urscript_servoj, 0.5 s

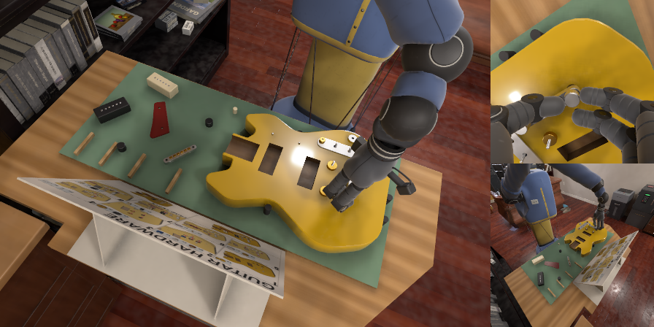R joints 130 -15 -129 84 -42 43 -144, 732 289 82, 0 0 -100, 93 -38 0, 12, tips 0 -21 159, 15 18 160, -15 11 160. Torso joints 550. Base. Camera 1154 244 716, -47 -24 -85, -56 82 8
servoj([2.2688, -0.2568, -2.2520, 1.4639, -0.7372, 0.7434, -2.5143])
rq_move(234)
set_thumb([0.000, -0.021, 0.159])
set_index([0.015, 0.018, 0.160])
set_middle([-0.015, 0.011, 0.160])
set_torso([0.550])
set_base([0.000, 0.000, 0.0000])

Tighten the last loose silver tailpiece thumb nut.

servoj([2.1529, -0.2009, -2.0766, 1.4279, -1.0117, 0.6396, -1.7773])
rq_move(255)
set_thumb([0.000, -0.011, 0.155])
set_index([0.015, 0.011, 0.158])
set_middle([-0.015, 0.006, 0.158])
set_base([0.000, 0.000, 0.0003])
